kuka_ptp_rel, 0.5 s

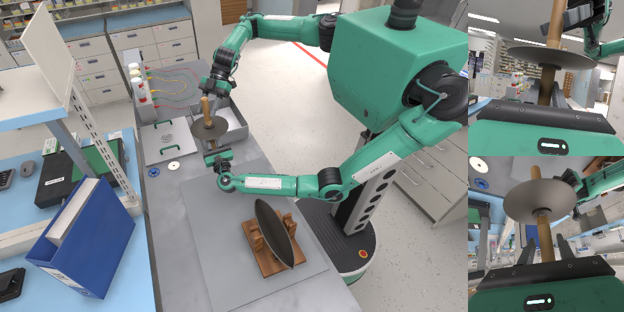R joints 75 63 -76 120 -113 47 -157, 614 -201 375, 58 49 -65, -64 77 2, 44. L joints 30 -11 -27 56 -59 65 -104, 612 -205 256, 0 -92 38, -100 0 1, 25. Torso joints 832. Base. Camera 751 574 942, -20 -67 -72, -94 34 -6

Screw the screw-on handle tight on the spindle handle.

R: PTP_REL {A1 3.64, A2 -2.56, A3 -0.60, A4 -2.17, A5 5.82, A6 8.28, A7 -2.73}
L: PTP_REL {A1 -0.02, A2 0.02, A3 0.03, A4 -0.06, A5 0.03, A6 0.07, A7 -0.06}
L: GRIP(0.1)
